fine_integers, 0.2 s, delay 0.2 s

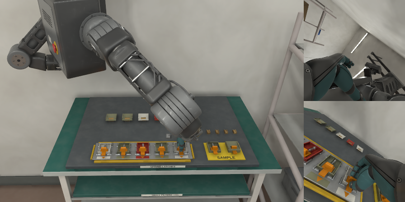R 325 -291 59, 2 4 -100, 52 85 5, 16, tips 15 31 125, 24 62 126, 6 63 125, -10 43 58. L 146 147 518, -40 -20 90, -79 57 -22, 96, tips 15 12 123, 21 -106 124, 4 -106 125, -13 -107 122. Base. Camera -231 -990 873, 42 73 -54, 87 -50 0
32529,-29054,5856,8490,30180,733,1614,1470,3128,12460,2416,6217,12570,601,6268,12544,-990,4257,5781,14639,14697,51794,-145,-4788,9688,9600,1505,1199,12309,2108,-10567,12423,399,-10621,12529,-1253,-10690,12154,0,0,0

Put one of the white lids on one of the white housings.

32536,-29060,6260,8491,30177,735,1761,1479,3001,12470,2424,6394,12587,601,6249,12548,-990,4011,6513,14640,14695,51799,-144,-4788,9688,9600,1500,1194,12310,2112,-10562,12425,399,-10616,12531,-1257,-10692,12153,11,-6,0
